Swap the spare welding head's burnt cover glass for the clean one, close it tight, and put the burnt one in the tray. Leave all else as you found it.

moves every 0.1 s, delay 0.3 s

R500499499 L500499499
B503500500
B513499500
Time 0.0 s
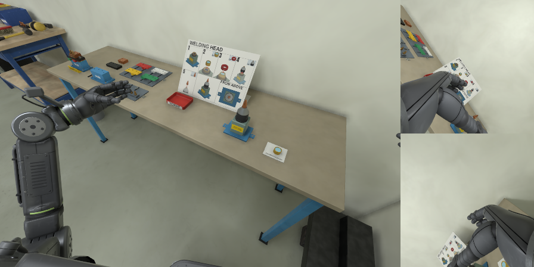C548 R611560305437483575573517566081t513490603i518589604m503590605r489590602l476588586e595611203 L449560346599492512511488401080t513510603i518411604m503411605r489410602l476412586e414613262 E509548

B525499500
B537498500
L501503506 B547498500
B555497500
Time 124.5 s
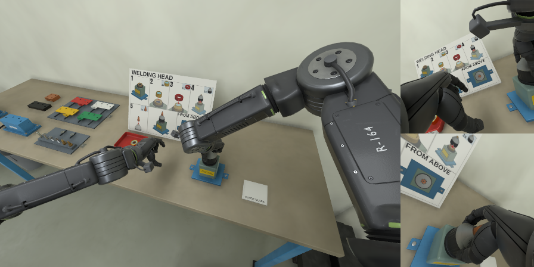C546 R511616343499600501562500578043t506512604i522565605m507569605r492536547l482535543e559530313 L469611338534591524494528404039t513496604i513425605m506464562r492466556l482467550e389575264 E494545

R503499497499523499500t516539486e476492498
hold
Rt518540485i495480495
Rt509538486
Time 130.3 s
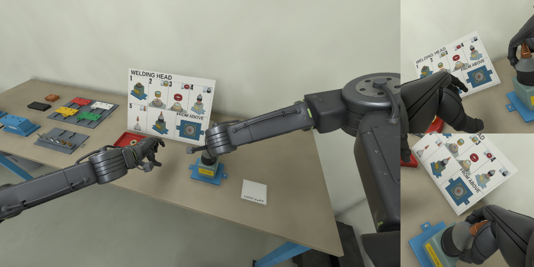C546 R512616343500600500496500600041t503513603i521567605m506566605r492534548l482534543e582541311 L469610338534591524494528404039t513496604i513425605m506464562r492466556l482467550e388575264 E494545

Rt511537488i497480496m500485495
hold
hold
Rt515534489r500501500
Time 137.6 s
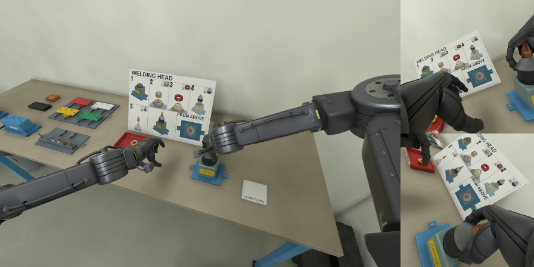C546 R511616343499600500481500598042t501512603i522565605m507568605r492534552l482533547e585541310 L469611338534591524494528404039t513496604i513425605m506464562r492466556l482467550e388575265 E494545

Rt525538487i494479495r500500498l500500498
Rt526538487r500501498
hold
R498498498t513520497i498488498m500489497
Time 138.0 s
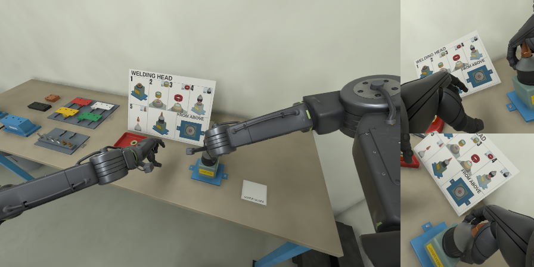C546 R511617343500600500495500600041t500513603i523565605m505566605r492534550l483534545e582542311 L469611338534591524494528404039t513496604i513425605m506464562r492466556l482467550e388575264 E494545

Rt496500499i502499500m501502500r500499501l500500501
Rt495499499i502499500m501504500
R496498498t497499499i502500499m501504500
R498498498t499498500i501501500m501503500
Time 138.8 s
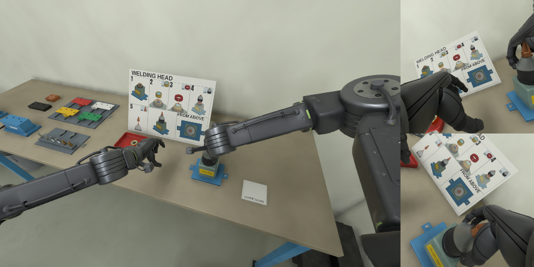C546 R511616343500600500497500600046t499510603i524568605m505569605r492533549l482534544e582542311 L469611338534591524494528404039t513496604i513425605m506464562r492466556l482467550e388575265 E494545

R500470499t507494501i497505500m501506500
R500453499502499501500t504498501m501500500r500500502l500500501e510473492
R501441498504496505500t503500501m500497500l500500501e517468486
R506439498507494509500t502501500m500498500l500500501e530474480
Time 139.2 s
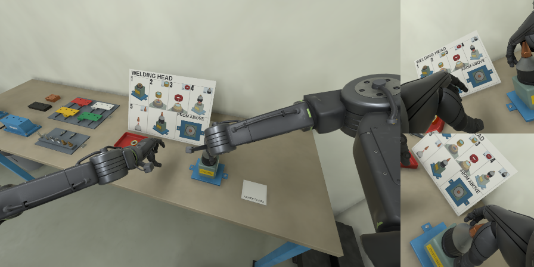C546 R511615343500600500497500600069t508499604i522580605m505581605r492533552l482533547e582541311 L469611338534591524494528404039t513496604i513425605m506464562r492466556l482467550e388575265 E494545

R516446498510491512500r500500502l500500501e544487473
R530460500512489514500l500500501e559502464
R547476501513488516500l500500501e570516451
R556489502513489515500l501500502
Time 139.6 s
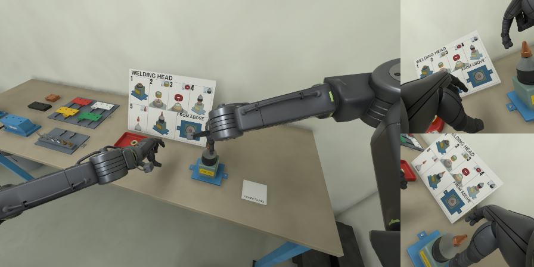C546 R512598343495600503494496600071t512497605i520580605m505581605r492533554l482533548e587532307 L469611338534591524494528404039t513496604i513425605m506464562r492466556l482467550e388575265 E494545

R556496501511490514500
R544499500509493510500
R526500500505496506500
hold
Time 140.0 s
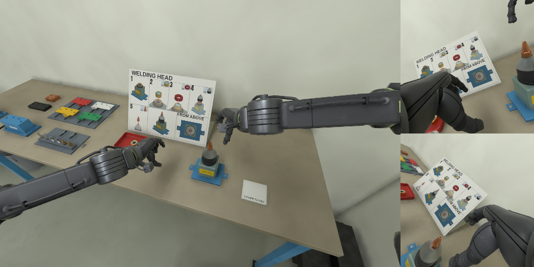C546 R523588344478596515483481597070t513498604i520580605m505581605r492533555l482533549e608535293 L469611338534591524494528404039t513496604i513425605m506464562r492466556l482467550e388575265 E494545

hold
hold
hold
hold
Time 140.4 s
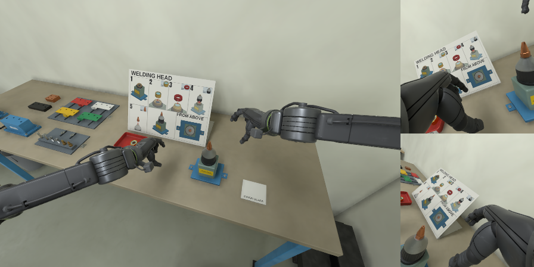C546 R533587345468592521479472594070t513498604i520580605m505581605r492533555l483533550e619541281 L469611338534591524494528404039t513496604i513425605m506464562r492466556l482467550e388575265 E494545

hold
hold
hold
hold
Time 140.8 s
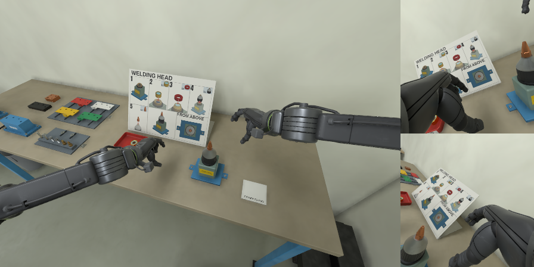C546 R534587345468593521480472594070t513498604i520580605m505581605r492533555l483533550e620541281 L469611338534591524494528404039t513496604i513425605m506464562r492466556l482467550e388575265 E494545

hold
hold
hold
hold
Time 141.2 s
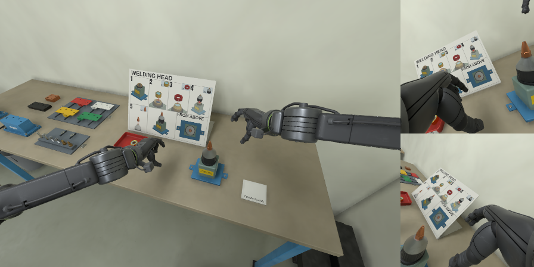C546 R534587345468593521480472594070t513498604i520580605m505581605r492533555l483533550e620541281 L469611338534591524494528404039t513496604i513425605m506464562r492466556l482467550e388575265 E494545

hold
hold
hold
hold
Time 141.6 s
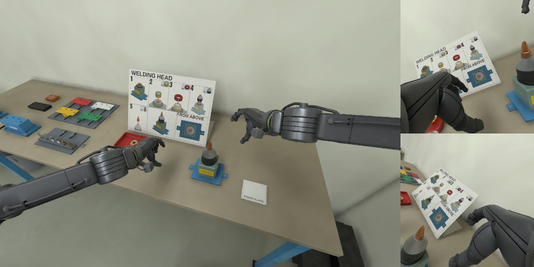C546 R534587345468593521480472594070t513498604i520580605m505581605r492533555l483533550e620541281 L469611338534591524494528404039t513496604i513425605m506464562r492466556l482467550e388575265 E494545

done
